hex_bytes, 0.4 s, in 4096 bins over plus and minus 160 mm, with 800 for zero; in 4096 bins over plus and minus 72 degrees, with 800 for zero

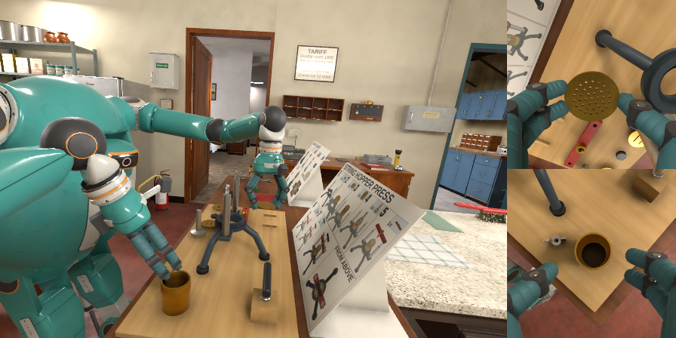R -150 264 395, 37 88 30, 63 0 -77, 67, tips 0 -42 146, 12 41 147, -12 41 147. L 53 245 650, 1 100 0, -93 1 -37, 47, tips 0 34 145, 12 -31 146, -12 -30 146. Base. Camera 395, 2 22 97, 100 -7 0

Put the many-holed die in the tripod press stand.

8008008008008008007888008008008008008008008008008BEC2E74F8007FB6CCBE2800800800800800800800800800800800800
